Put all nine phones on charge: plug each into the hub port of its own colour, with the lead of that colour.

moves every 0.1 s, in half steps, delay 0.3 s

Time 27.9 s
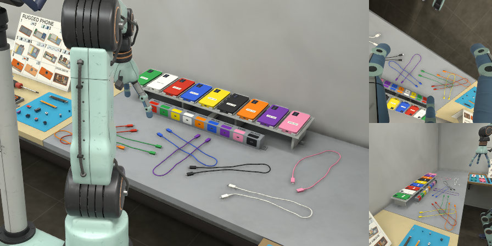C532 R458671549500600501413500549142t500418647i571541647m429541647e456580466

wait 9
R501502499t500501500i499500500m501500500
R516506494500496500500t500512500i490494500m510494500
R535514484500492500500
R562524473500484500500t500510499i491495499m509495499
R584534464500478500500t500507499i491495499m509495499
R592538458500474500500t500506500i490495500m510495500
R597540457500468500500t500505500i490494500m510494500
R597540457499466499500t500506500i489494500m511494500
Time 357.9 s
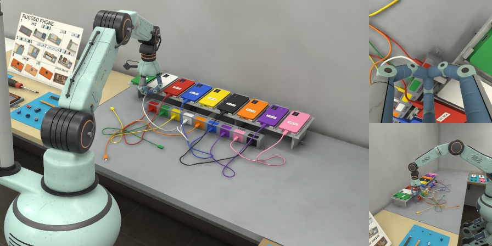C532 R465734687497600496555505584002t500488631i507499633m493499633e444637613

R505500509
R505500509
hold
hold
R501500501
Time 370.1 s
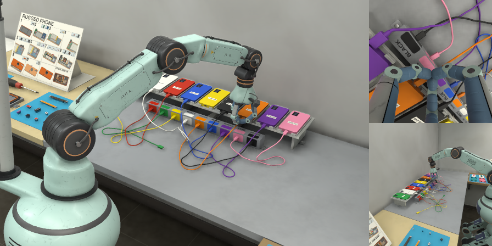C532 R552734626494599488401495512001t500494633i509505630m495507633e487649587

R505498514
R508500514
R508500514
R508500517
R506500516
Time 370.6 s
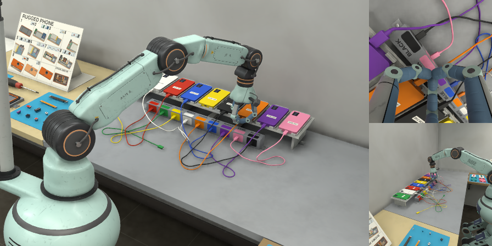C532 R552734627493599488401495512001t500494633i509505631m495508633e487650587

R506500519
hold
hold
R498500507
R493500498i498499499m505493496
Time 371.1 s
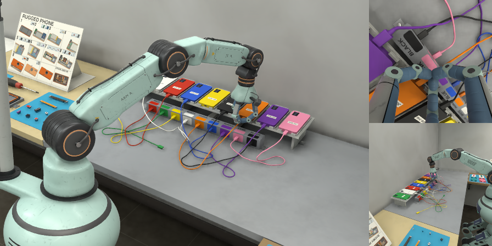C532 R553734628493599488401495512001t500495633i509505631m496508633e488652588

R493500498t500501498i499499500m502495497
Rt500496499i501501501m497499498
R497500500t500493500i503502502m493501500
Rt500493500m492501500
Rt500494500
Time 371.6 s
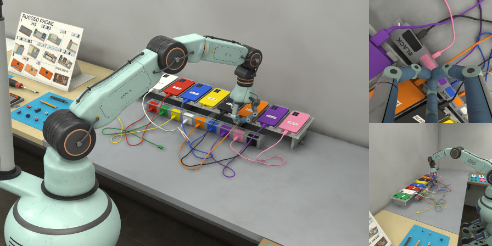C532 R553734627494599489401495512001t500493633i509505631m495507633e487649587

Rt500496500m497500500
Rm499500500
Rt500499500i501501500
Rt500501500
Rt500502500
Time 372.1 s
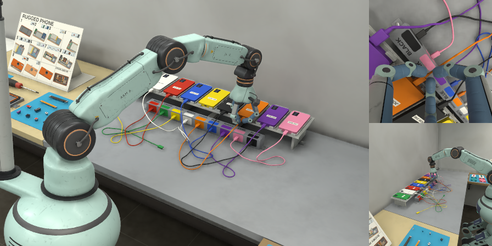C532 R552734627494599489401495512013t500484633i512506632m487507633e487649587

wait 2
R500494500
R497486500
R486480505500502500500
R468478516500506500500
R439476532500510497500
R413480542500516497500t500498500i501501500m499501500
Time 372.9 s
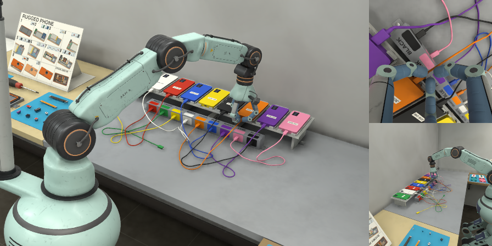C532 R552732627494599489401495512013t500486632i512507632m487507633e486648587

R399486547500520497500
R399496547500522497500
R399500550500524497500i501500500
R399500550503524497500
R400500548503522497500
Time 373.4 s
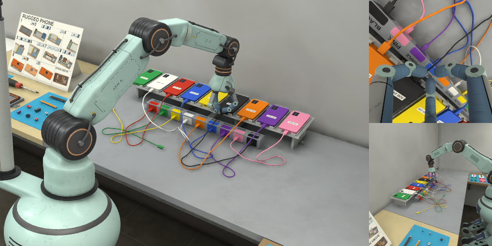C532 R531727637495599490403498525015t500484633i513508632m487508633e475635589

R398500548501524499500
R399500550501524499500
R400500548502522496500
R400500548503522497500
R398500548501524499500
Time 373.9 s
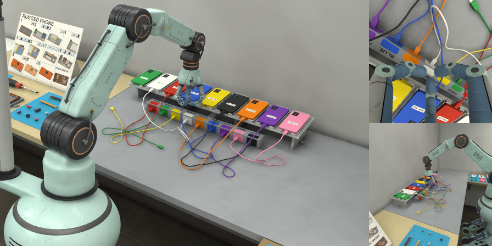C532 R503727651496600492412500547016t500484632i514508632m486508633e460626593

R399500550501524499500
R397500551503524497500
R400500548503524497500
R400500548503524500500
R400502548503522500500
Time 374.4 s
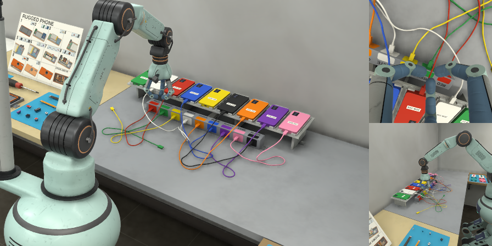C532 R475727665498600495424502565016t500484632i514508632m486508633e448623597

R400504548501522499500
R403510548503524497500
R406522546504524499500
R425546537504522499500
R445568526503522500500
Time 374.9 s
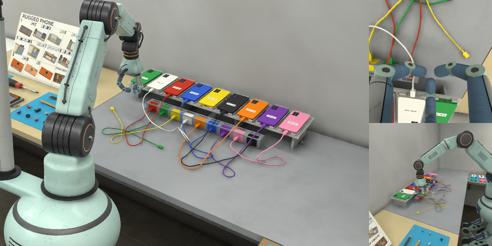C532 R447728679500600497441502580016t500484632i514508632m486508633e436625603

R468560516503516500500
R487538507503508500500
R494518503
R499504501500502500500
hold
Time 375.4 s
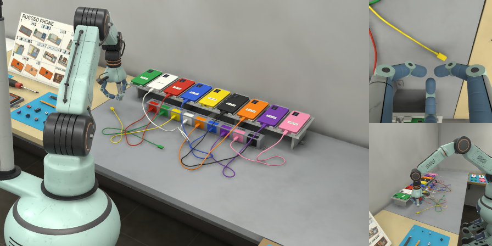C532 R431741687501600500456501590016t500484632i514508632m486508633e428633612

hold
R493522490
R485544481
R485552484501500501500
R491552490
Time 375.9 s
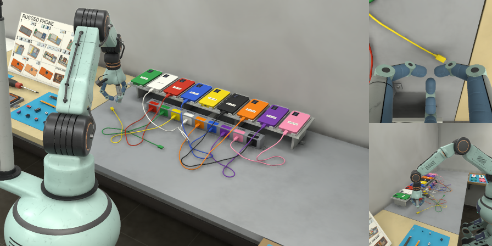C532 R430743687501600500458500591016t500484632i514508632m486508633e428635613

R496538496
R499522499
R500512500
Rt500499502i496498500m504497500
Rt500498502
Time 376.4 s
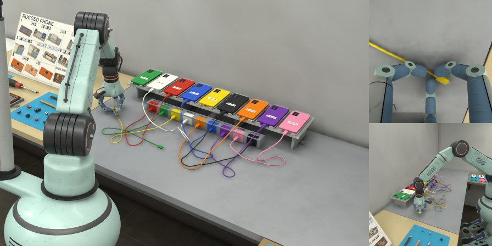C532 R428755684500600500458500591016t500484632i514508632m486508633e427638615

Ri496498500m504497500
Ri496498500m504498500
Rt500498502i496498500m504498500
Ri496498500m504498500
Ri499500500m501500500
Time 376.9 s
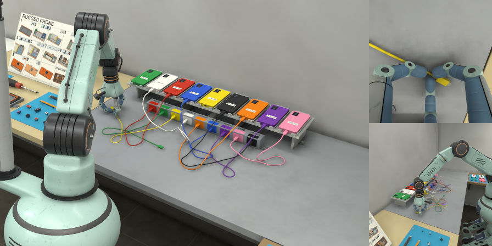C532 R428755684500600500458500591010t500484631i510506632m490505632e427639615

Rt500502500i496498497m504498497
Rt500503500i495498496m505498496
hold
R500504500
R500500500
R500492500
R500484500
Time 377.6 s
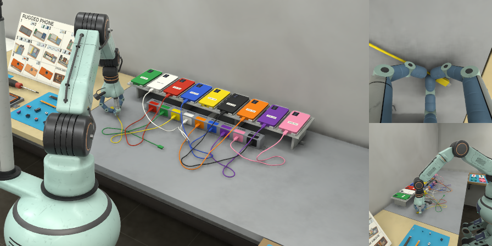C532 R428755684500600500458500591006t500484630i508504632m493504632e427639615

R500478500
R501474501t500501500
R500472503
R500482500
R500494500i495498497m505498497
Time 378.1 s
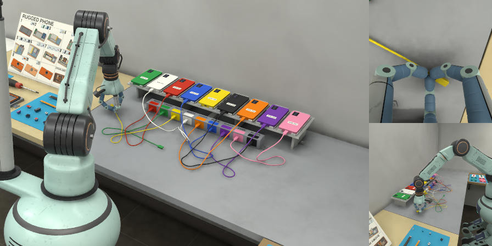C532 R428752684500600500458500591004t500486631i508503632m493503632e427637614

hold
hold
R506488486499504501500t500501499
R513470469499508501500
R526448446499514501500
R540434425497520500500t500501500
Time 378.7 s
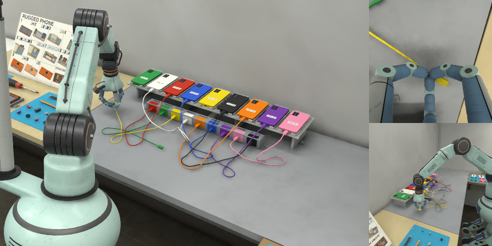C532 R428748684500600500458500591004t500486631i508503632m493502632e427635613

R554436417496526501500
R567444419493530501500
R579456427493532501500i494499498m506499498
R591464430494532500500
R596476436494530500500t500501500m506499497
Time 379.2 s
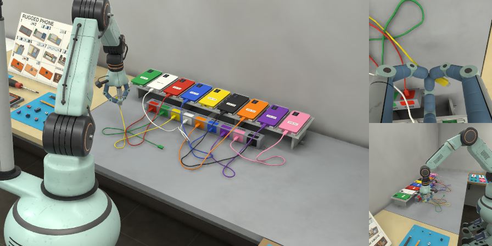C532 R437735668499600499473500596003t500487631i508502632m493502632e431620599

R601484442493530501500t500501500i494498497
R604492450494530500500t500501500m506498496
R609496456493530498500t500501500
R615502465493530498500i493499496m507499496
R616510475493530498500
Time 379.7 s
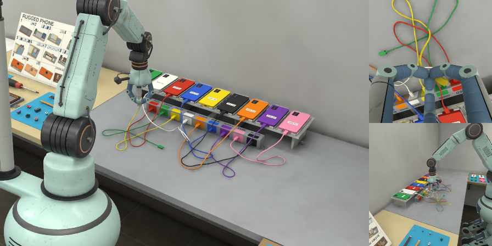C532 R462726649496600495502505600002t500488631i508502633m493502633e440612587

R617518488493530498500
R615522498494530497500i493499496
R609528511494530497500
R595530524494528497500
R561524528497520497500
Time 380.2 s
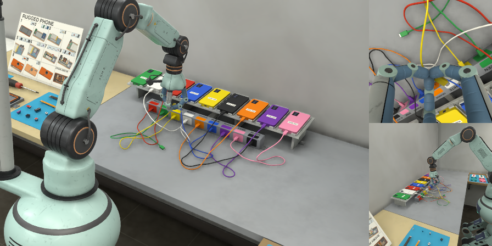C532 R493727641494599491530511595002t500488631i507502633m493501633e454617587

R530518527499512499500
R509508516
hold
hold
R500500500
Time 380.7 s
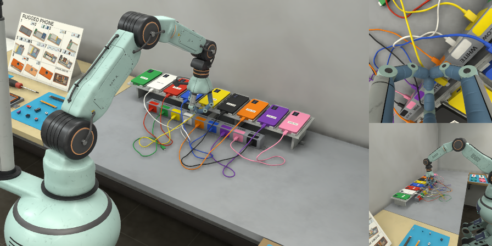C532 R514734646493599488551514585002t500488631i507502633m493501633e467633595

R500500503
R502498509
R508496514500502500500
R508496514501502501500
R507498513
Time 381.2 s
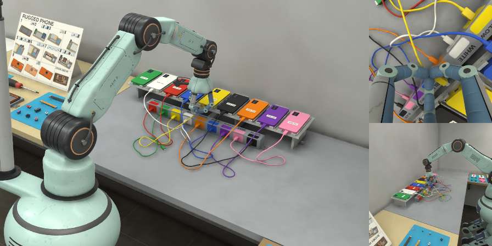C532 R514734646493599488551514585002t500488631i507502633m493501633e467634595

R507500510
R505502506
R506504503
R506504503
R504500504
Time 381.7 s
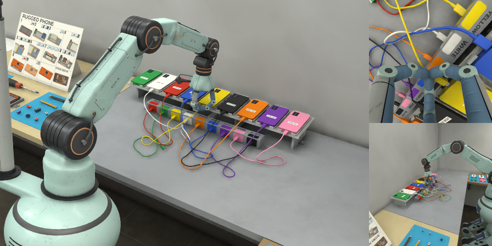C532 R516734650492599489551514585002t500488631i507502633m493501633e468637597

R504498507
R505498509t500501499
R505500509t500502499
R505500509
Rm507501497
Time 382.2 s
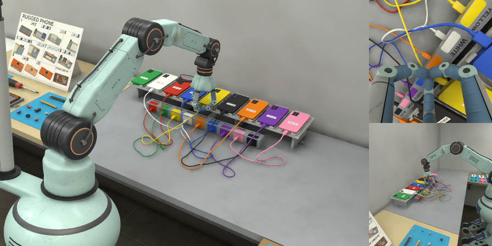C532 R517734650492599489551514585002t500488631i507501633m493500633e469638597

hold
hold
R500500503
R497500497
hold
R500498500i493500496m507500496
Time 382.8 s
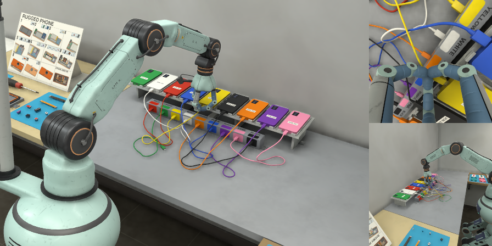C532 R517734651492599488551514585003t500487632i507499632m493499633e469639598

R501498501
R503498503
R504500504
R504500504
R505500506
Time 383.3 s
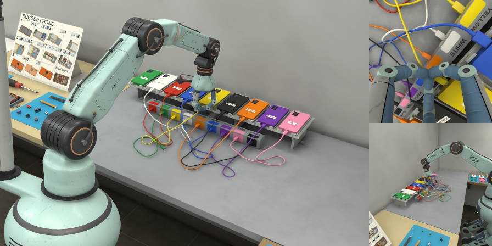C532 R517734650492599489551514585002t500488631i508500633m493500633e469638597

R505500509
R507500510
R507500510
hold
hold
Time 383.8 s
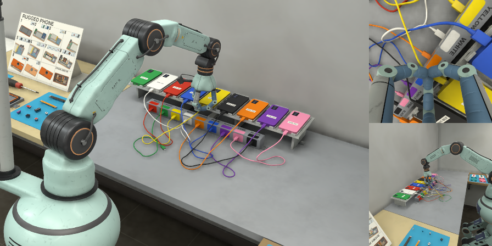C532 R517734651492599488551514585002t500488631i508499633m493499633e469639597

hold
R505500512
R505500514
hold
hold
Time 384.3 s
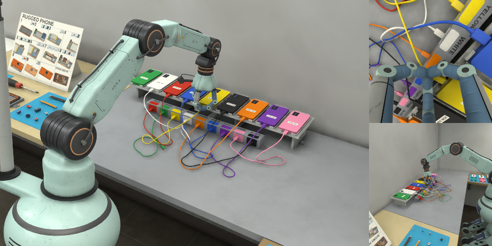C532 R518734651492599488551514585003t500487632i508498632m493498632e470639598

hold
R507498510
R508498512
R509498513
R508500514
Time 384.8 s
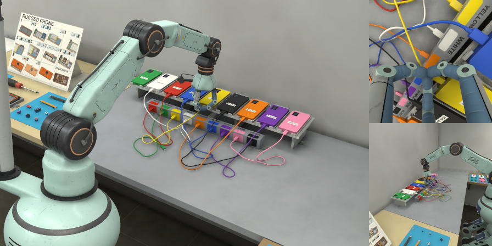C532 R518734652492599488551514585004t500486632i508498632m493497632e470640598

R507500513
R509498513
hold
hold
hold
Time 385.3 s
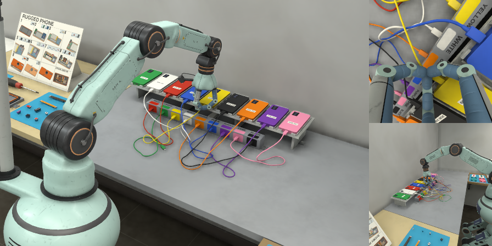C532 R518734652492599488551514585004t500486632i508497633m493497633e470641599

R504500504
R499500499i493502496m507502496
R499498499t500503499i496503497m504504497
Rt500501500i501506499m499507499
Rt500499501i505506500m494507500
R503500503t500498501i505507500m494507500
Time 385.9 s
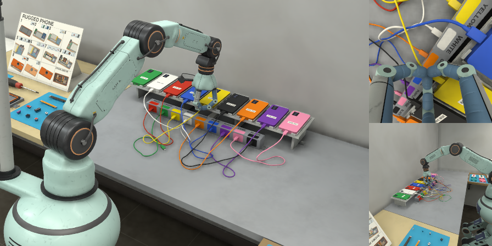C532 R518734652492599489552514585003t500487632i508498633m493498633e470640598

Ri505507500m495507500
Ri503507501m497507501
Ri501506501m499504501
Ri500502500
Ri499499500m500502501
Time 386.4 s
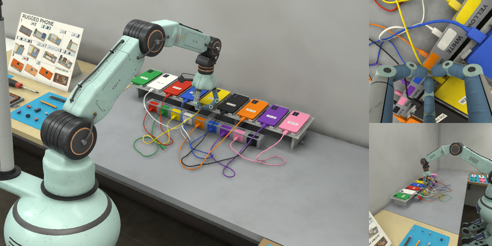C532 R518734652492599489551514585012t500486632i513504632m487505632e470640598

Rm501502501
hold
Ri499499500
R500500500
R500494500
R500488500500502500500
R493484495500508500500i498499499
R484482488500518497500m501500499
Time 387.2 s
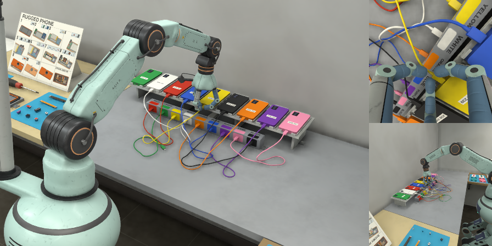C532 R518733652492599489552514585014t500485632i513508633m487507633e470640598

R468480475500534494500i499500500m500499499
R455480463499552493500t500499500i502501500m499499499
R448484458498564491500
R447490457498572491500
R445496455499576493500
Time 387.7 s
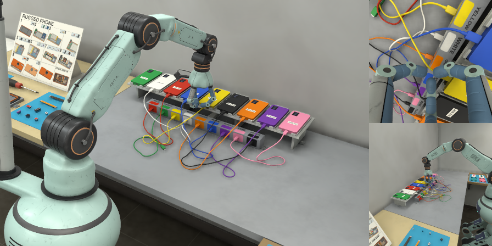C532 R515729649493599490564512576013t500485632i512507632m488509633e466633595

R447498457500576492500
R447500457500576492500
R447500457499576493500
R448500458500576494500
R447502457500578494500
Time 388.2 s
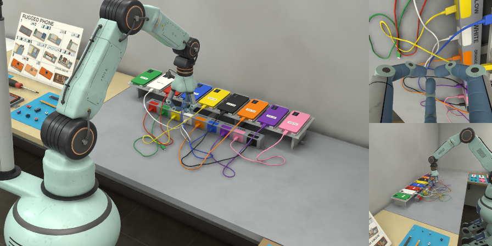C532 R498727636496600494599504511015t500484633i514508632m487508632e456617585

R447506454502578496500
R449512457502576496500
R455522463502574496500
R462530470503570497500
R474526481503552497500
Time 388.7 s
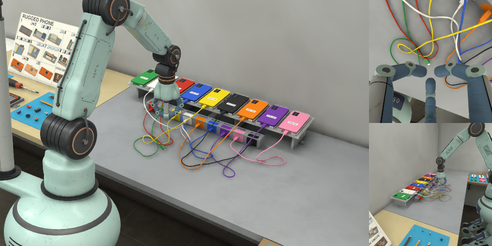C532 R484728625499600498582500442015t500484633i514508632m487508632e446607576

R486518488501532499500
R496510496500514500500
hold
hold
R500498500500500500500
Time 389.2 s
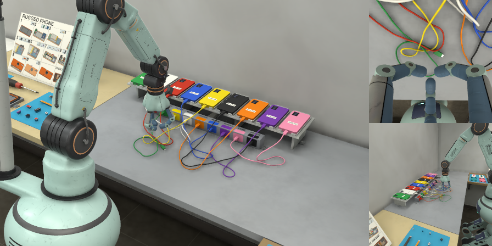C532 R476734619501600500545500411015t500484633i514508632m487508632e443605573

R499500501
R490502507500494500500
R480506513500484500500
R465510521500470500500
R452514531500458500500
